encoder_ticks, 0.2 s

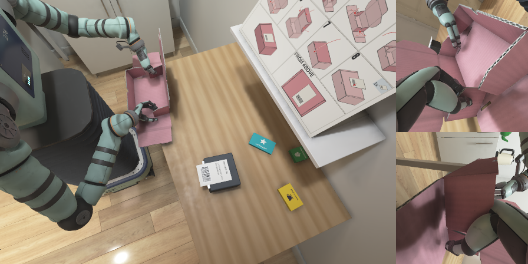R joints 8 39 -44 125 14 -50 -17, 391 -104 769, 73 -12 -67, 17 98 1, 40, tips 13 13 104, 18 66 105, 4 66 105. L joints 26 31 -27 110 76 -81 -31, 449 99 790, 35 0 -94, -1 100 0, 0, tips 13 -34 104, 17 -43 106, 4 -43 105. Torso joints 229. Base. Camera 418 -537 1506, 15 36 -92, 93 -36 1
2144,2487,1549,3475,2207,1480,1855,40,13,13,104,18,66,105,4,66,105,2343,2404,1735,3296,2914,1126,1692,0,13,-34,104,17,-43,106,4,-43,105,229,0,0,2048

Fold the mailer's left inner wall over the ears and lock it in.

2164,2479,1546,3438,2205,1502,1849,40,13,13,105,18,66,105,4,66,105,2344,2404,1735,3294,2915,1127,1690,0,15,-58,92,16,-26,97,4,-37,102,229,0,0,2048
